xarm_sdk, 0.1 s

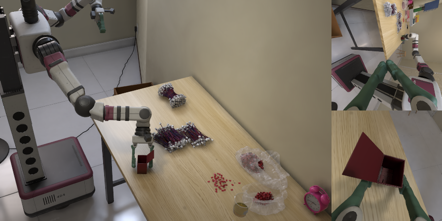R 294 -672 24, -28 -59 -76, -90 43 0, 54. L 438 178 212, -11 -87 -49, 9 -50 86, 0. Camera -149 -1597 1153, 39 67 -63, 88 -46 6
right.set_servo_cartesian([293.8, -672.3, 23.8, -179.8, -40.9, -115.9])
right.set_gripper_position(461)
left.set_servo_cartesian([438.2, 178.1, 212.2, 119.4, 7.6, -3.0])
left.set_gripper_position(0)

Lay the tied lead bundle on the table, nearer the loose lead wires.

right.set_servo_cartesian([295.3, -670.2, 25.4, -179.8, -40.9, -115.9])
left.set_servo_cartesian([438.1, 178.3, 212.1, 119.4, 7.6, -3.0])
